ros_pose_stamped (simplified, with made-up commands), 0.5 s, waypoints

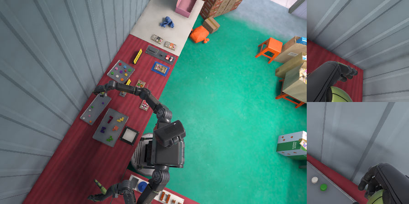R 606 -419 120, 11 27 -96, 98 -21 5, 12, tips 17 28 106, 18 67 108, 6 43 74, -10 40 66, -21 39 59. L 478 324 424, 93 -33 -18, -23 -88 42, 96, tips 15 12 123, 21 -106 124, 4 -106 125, -13 -107 122, -28 -104 102. Base. Camera 289 178 1761, -11 -34 -93, -99 -7 14
right_pose: {position: {x: 0.6059, y: -0.4191, z: 0.1198}, orientation: {x: -0.767, y: -0.624, z: -0.131, w: 0.072}}
right_gripper: {position: 0.0125}
right_thumb: {thumb_x: 0.0171, thumb_y: 0.0275, thumb_z: 0.1062}
right_index: {index_x: 0.0175, index_y: 0.0666, index_z: 0.1080}
right_middle: {middle_x: 0.0058, middle_y: 0.0435, middle_z: 0.0744}
right_ring: {ring_x: -0.0100, ring_y: 0.0402, ring_z: 0.0660}
right_little: {little_x: -0.0213, little_y: 0.0393, little_z: 0.0591}
left_pose: {position: {x: 0.4781, y: 0.3238, z: 0.4244}, orientation: {x: 0.766, y: 0.041, z: 0.594, w: 0.244}}
left_gripper: {position: 0.0960}
left_thumb: {thumb_x: 0.0150, thumb_y: 0.0120, thumb_z: 0.1231}
left_index: {index_x: 0.0211, index_y: -0.1056, index_z: 0.1242}
left_middle: {middle_x: 0.0040, middle_y: -0.1062, middle_z: 0.1253}
left_ring: {ring_x: -0.0126, ring_y: -0.1069, ring_z: 0.1215}
left_little: {little_x: -0.0282, little_y: -0.1044, little_z: 0.1022}
base: {forward: 0.0000, left: 0.0000, turn_left: 0.000}

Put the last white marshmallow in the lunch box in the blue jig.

right_pose: {position: {x: 0.6824, y: -0.3159, z: 0.0324}, orientation: {x: -0.751, y: -0.658, z: -0.054, w: 0.007}}
right_index: {index_x: 0.0176, index_y: 0.0666, index_z: 0.1072}
right_middle: {middle_x: 0.0057, middle_y: 0.0435, middle_z: 0.0745}
right_ring: {ring_x: -0.0100, ring_y: 0.0401, ring_z: 0.0660}
right_little: {little_x: -0.0210, little_y: 0.0393, little_z: 0.0591}
left_pose: {position: {x: 0.4781, y: 0.3249, z: 0.4241}, orientation: {x: 0.765, y: 0.040, z: 0.594, w: 0.245}}
